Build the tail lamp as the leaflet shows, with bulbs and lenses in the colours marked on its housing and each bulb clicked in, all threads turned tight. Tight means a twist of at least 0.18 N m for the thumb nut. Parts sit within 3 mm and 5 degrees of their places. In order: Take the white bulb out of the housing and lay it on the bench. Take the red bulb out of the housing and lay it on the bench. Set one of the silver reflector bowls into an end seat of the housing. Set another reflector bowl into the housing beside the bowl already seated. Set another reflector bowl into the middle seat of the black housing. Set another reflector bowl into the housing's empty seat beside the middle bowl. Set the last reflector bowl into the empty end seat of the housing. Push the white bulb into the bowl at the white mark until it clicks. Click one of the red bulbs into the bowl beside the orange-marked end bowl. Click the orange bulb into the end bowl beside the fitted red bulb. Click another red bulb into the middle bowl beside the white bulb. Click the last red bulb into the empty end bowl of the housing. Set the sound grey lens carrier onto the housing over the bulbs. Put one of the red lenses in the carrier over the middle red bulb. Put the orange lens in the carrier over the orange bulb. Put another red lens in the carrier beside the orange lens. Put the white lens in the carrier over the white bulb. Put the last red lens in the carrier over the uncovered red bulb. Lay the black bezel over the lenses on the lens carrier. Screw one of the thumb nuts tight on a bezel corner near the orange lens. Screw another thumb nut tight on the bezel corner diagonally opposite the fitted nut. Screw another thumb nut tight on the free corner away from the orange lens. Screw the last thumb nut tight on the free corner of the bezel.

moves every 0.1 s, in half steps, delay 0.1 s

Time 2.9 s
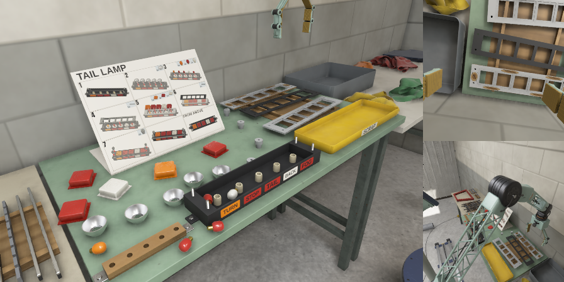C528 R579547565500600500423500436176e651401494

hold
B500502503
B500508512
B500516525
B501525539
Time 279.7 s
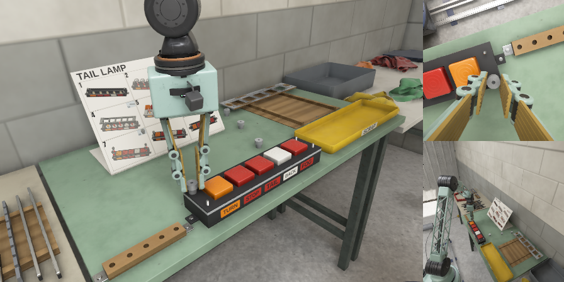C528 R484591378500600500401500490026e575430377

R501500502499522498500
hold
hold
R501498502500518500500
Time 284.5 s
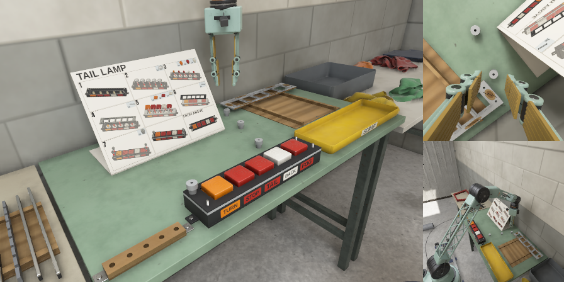C528 R508579512500600499401501515048e587441446

R501594512
R500574503
R499540498
hold
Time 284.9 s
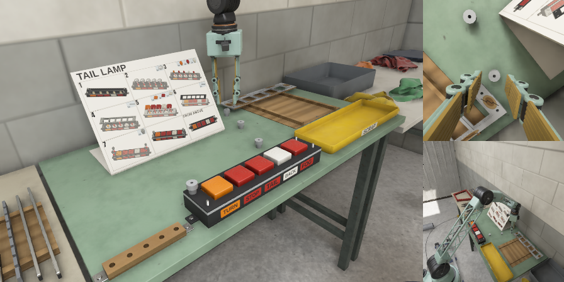C528 R508595514500600500401500516048e583446450

hold
hold
R499518498500500500495
R499532498
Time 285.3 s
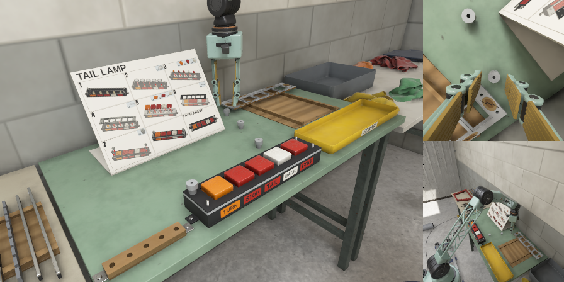C528 R508597514500600500401500515046e583446450

R498538501
R500528500
R502518499
hold
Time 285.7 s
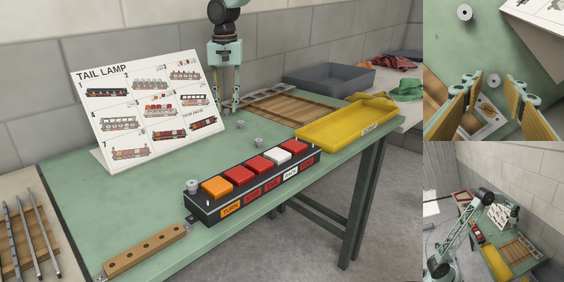C528 R508602514500600500401500515043e581449452

hold
R500498500500500500478
hold
hold
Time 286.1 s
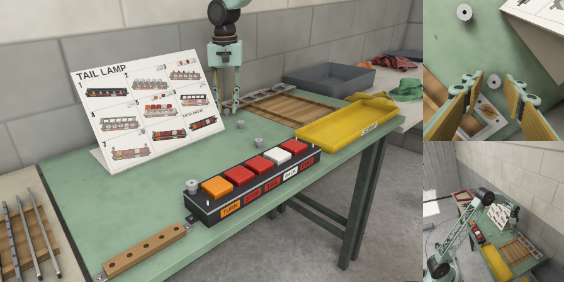C528 R508602514500600500401500515026e581449451

hold
hold
hold
R500500500500500500495
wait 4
R502472499
R504444495
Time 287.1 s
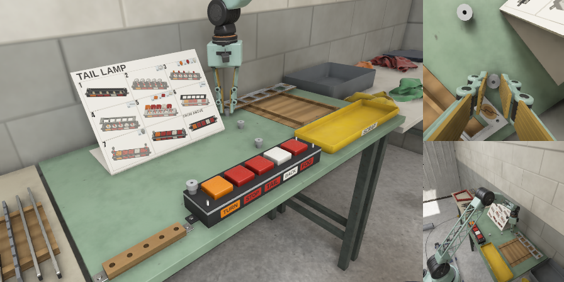C528 R508602514500600500401500515025e582448451

R511420482
R519422468500498500500
R533430447
R545446431499498498500
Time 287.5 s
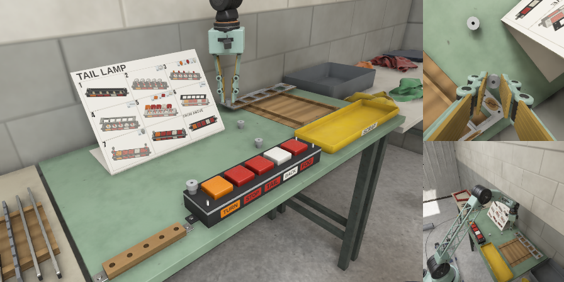C528 R512585507499600501401499515025e590437443

R556468415
R560484407498498497500
R562496403496496498500
R564500402
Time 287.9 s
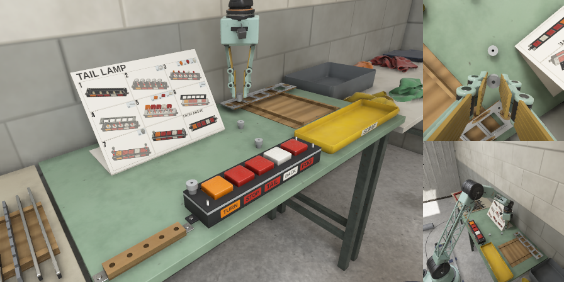C528 R522580492499600502401498514025e600425430

R564500402495496496500
R564500402
R564500402496498495500
R564500402
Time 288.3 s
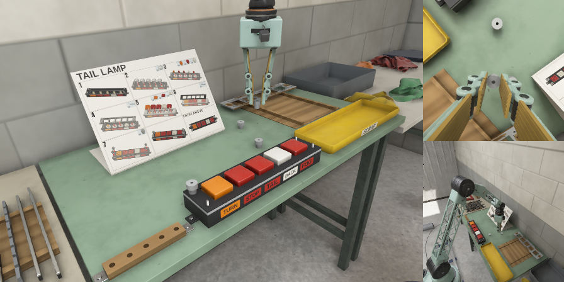C528 R537581469499600502401498511025e610416418

R564500402496496498500
R564502402496496498500
R564502402
R564500402495498496500
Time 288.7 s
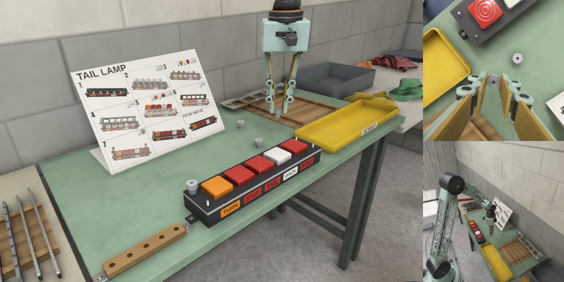C528 R549581451498600502400498509025e621409406

R564502402495496496500
R560506407
R547522427496498498500
R531534451
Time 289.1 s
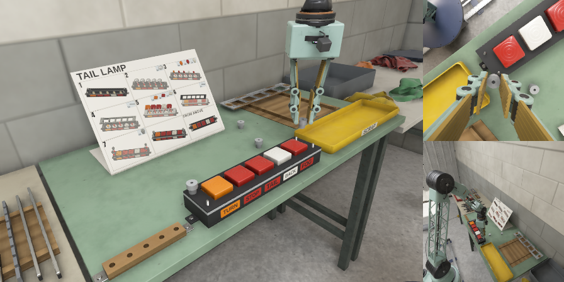C528 R562581432499600502400499508025e629405396

R515528476
R506512491
hold
hold
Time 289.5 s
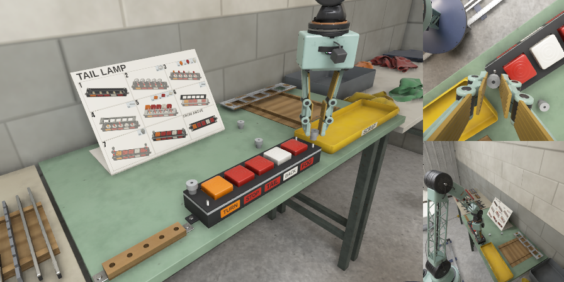C528 R565586427499600500400499507025e628406397

hold
R497502490
R497506480
R498506484
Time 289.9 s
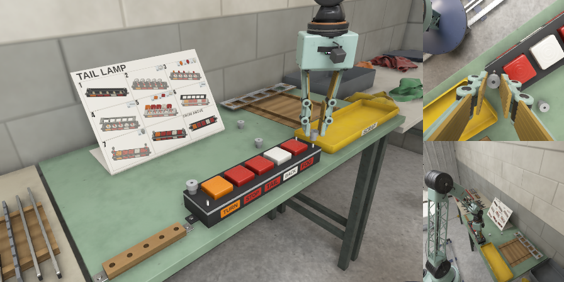C528 R565586426500600500400500508025e627406396

R500506493
R500506500
R500508500
R500508500
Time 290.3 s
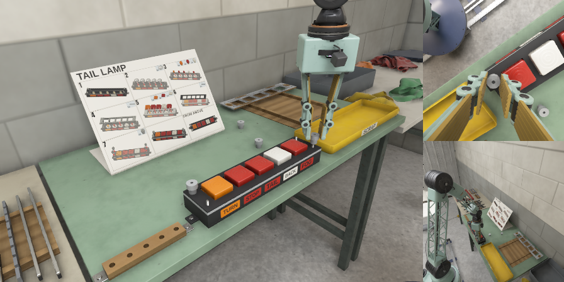C528 R564588425500600500400500507025e626406396

R500508500
R500510500
R500508500
R500506500
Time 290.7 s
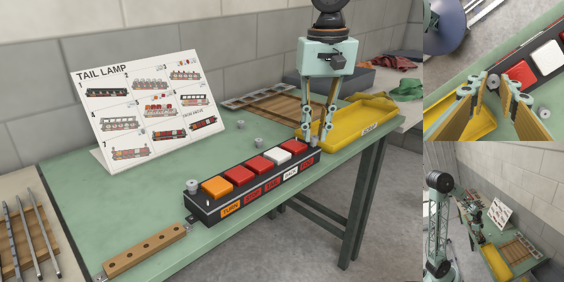C528 R564590425500600500400500507025e624407397

hold
hold
R502504499500500500510
R502504499500500500503
R500504490
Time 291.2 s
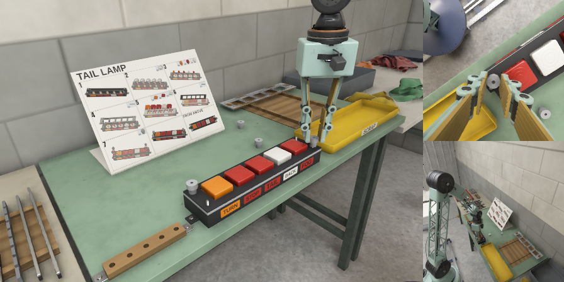C528 R564590425500600500400500507026e624407397

R498508474
R500504470
R507502482
R511500514
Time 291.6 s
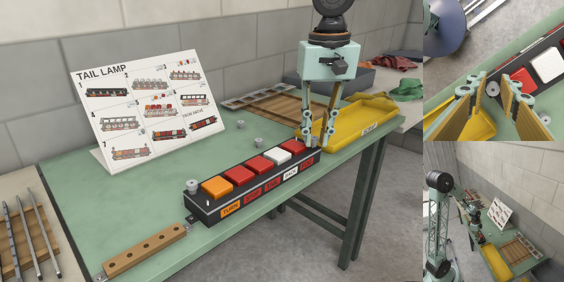C528 R564591420500600501400500508028e624407395

R513500553
R507500562
R495500539
R487500492
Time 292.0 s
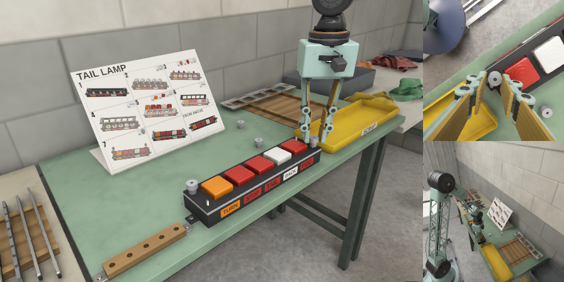C528 R565591429499600499400499507028e623408400

R485500451
R494500439
R508500461
R516500508
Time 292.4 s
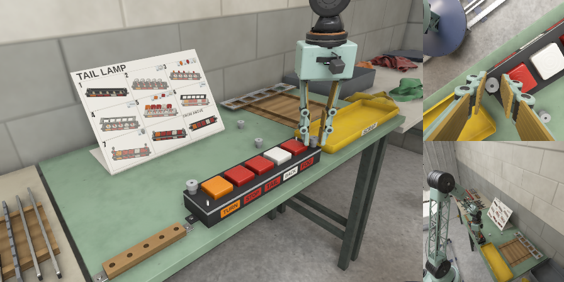C528 R564591420500600501400500507028e623407395

R514498552
R507498562
R495500539
R486500495
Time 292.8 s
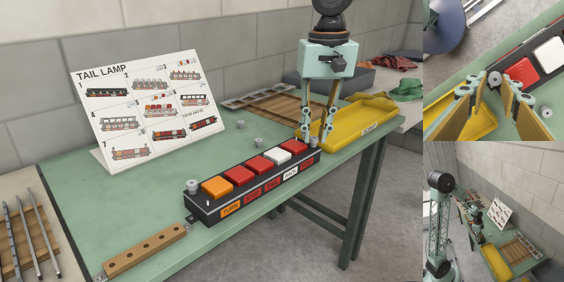C528 R565591429499600499400499507028e623408400

R487500450
R496500438
R507500460
R515500506
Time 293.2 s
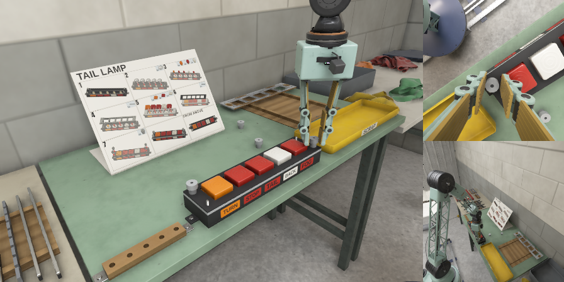C528 R564591420500600501400500507028e623407395

R514498552
R508498564
R496500541
R487500492
